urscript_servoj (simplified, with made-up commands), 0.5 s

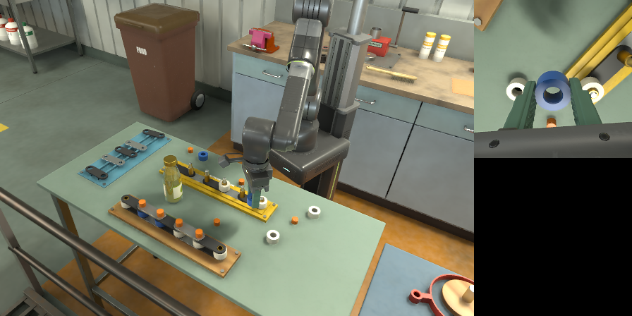R joints -33 34 91 0 55 60, 481 203 972, -1 0 -100, -45 -89 0, 34. Torso joints 478. Base. Camera 1015 736 1689, -52 -60 -61, -77 64 3
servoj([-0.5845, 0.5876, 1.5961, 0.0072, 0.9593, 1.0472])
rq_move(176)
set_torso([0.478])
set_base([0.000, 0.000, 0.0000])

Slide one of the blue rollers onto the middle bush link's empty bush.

servoj([-0.3408, 0.5200, 1.7137, 0.0003, 0.9117, 0.8080])
rq_move(255)
